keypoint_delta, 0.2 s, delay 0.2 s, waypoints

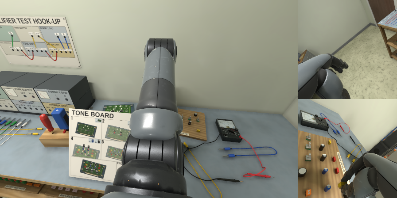R 85 524 588, 5 100 -3, 53 -5 -85, 0, tips 16 38 123, 24 56 125, 6 45 63, -14 43 56. L -531 224 -267, 0 100 0, 99 0 -12, 96, tips 17 13 122, 29 -106 123, 6 -107 125, -18 -107 121. Base. Head -83 35. Camera 608, 0 58 81, 100 0 0

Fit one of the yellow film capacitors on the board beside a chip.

R464501513495500503511499505t504514495i499486495m500500500r500500500 L500500499 B500500500 E505500
